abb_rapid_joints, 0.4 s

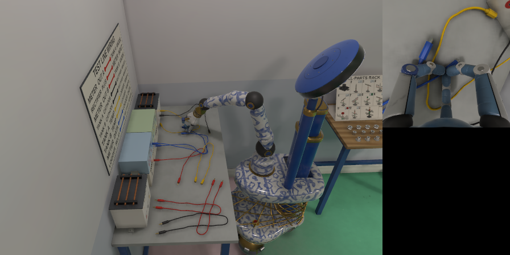R joints -5 12 -38 110 24 31 40, 526 -232 8, 49 -18 -85, -1 -98 20, 5, tips 0 -11 133, 8 5 131, -9 6 133. Torso joints 289. Base. Camera 474 1165 1134, 1 -78 -63, -100 1 -3
MoveAbsJ [-5.3,12.1,-38.0,110.4,24.5,30.9,39.7], vmax, fine, tool0;
g_MoveTo 4.8;
Set_thumb [0.0,-11.2,132.6];
Set_index [8.0,4.6,130.5];
Set_middle [-9.2,5.6,133.1];
Set_torso [288.5];
Set_base [0.0,0.0,0.0];

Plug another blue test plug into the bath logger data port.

MoveAbsJ [-5.0,12.4,-37.7,110.7,25.1,30.5,39.1], vmax, fine, tool0;
g_MoveTo 0.0;
Set_thumb [0.0,-5.0,128.6];
Set_index [3.7,2.4,128.8];
Set_middle [-1.1,-0.4,126.6];
